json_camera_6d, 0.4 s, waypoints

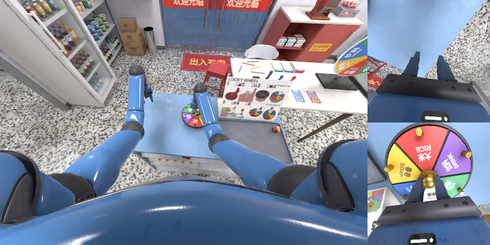R 94 -73 885, 0 50 87, -99 -13 7, 31. L -244 -151 832, 0 50 87, -97 23 -13, 44. Base. Camera 809, 0 -50 -87
{"right": {"position": [0.094, -0.073, 0.885], "rotation": [-0.145, 0.856, -0.495, -0.989, -0.125, 0.074], "gripper": 0.031}, "left": {"position": [-0.244, -0.151, 0.832], "rotation": [0.261, 0.836, -0.484, -0.965, 0.227, -0.129], "gripper": 0.044}, "base": [0.000, 0.000, 0.000]}

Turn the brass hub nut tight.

{"right": {"position": [0.094, -0.073, 0.885], "rotation": [-0.892, 0.392, -0.227, -0.453, -0.771, 0.448], "gripper": 0.000}, "left": {"position": [-0.244, -0.151, 0.832], "rotation": [0.261, 0.835, -0.484, -0.965, 0.227, -0.129], "gripper": 0.044}, "base": [0.000, 0.000, 0.000]}
